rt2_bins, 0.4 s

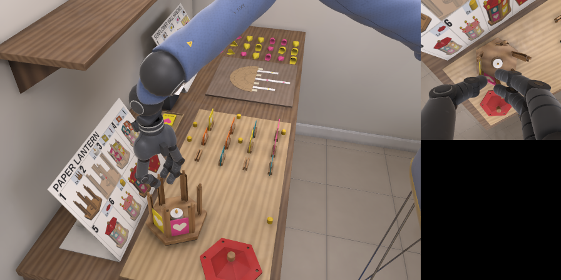R 842 121 1026, -3 -6 -100, -57 -82 7, 12, tips 0 -18 176, 15 16 178, -15 16 178. Base. Camera 550 764 1742, 18 -75 -64, -97 -25 1

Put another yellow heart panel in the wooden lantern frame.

0 94 47 113 129 127 83 235 128 128 128 128 128 128 128 128 128 128 128 128
